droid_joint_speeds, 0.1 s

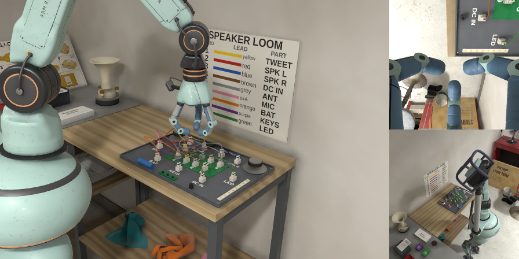R joints 47 13 121 6 42 -22, 273 -293 203, 1 -2 -100, 87 -49 2, 25, tips 0 -21 132, 18 10 132, -18 11 133. Torso joints 306. Base. Camera -412 -900 603, 69 61 -39, 67 -74 2

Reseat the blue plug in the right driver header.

[0.19, -0.11, 0.15, 0.01, 0.03, -0.20, 0.82, 0.000, 0.000, 0.000, 0.000, 0.000, 0.000, 0.000, 0.000, 0.000, 0.000, 0.000, 0.000, 0.00]
